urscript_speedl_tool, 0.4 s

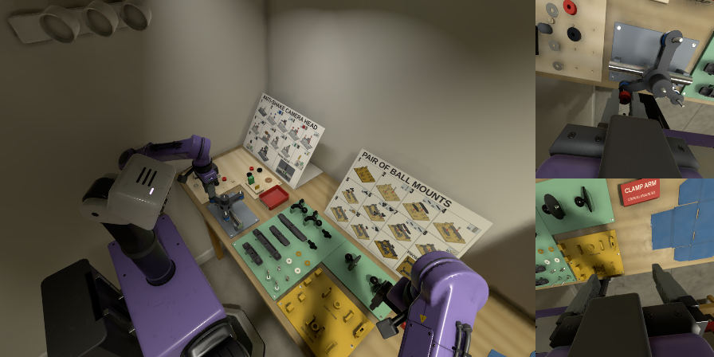R 261 583 152, 0 100 0, 61 0 -79, 94. L -237 696 640, 0 100 0, 61 0 -79, 21. Base. Camera 811, -1 70 71, 100 2 0

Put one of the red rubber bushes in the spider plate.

speedl(in_tool([0.000, 0.000, 0.000, 0.00, 0.00, 0.00]), a=5) # right
rq_move(0) # right
speedl(in_tool([0.000, 0.001, 0.025, 0.00, 0.00, 0.00]), a=5) # left
rq_move(208) # left
set_base([0.000, 0.000, 0.000])
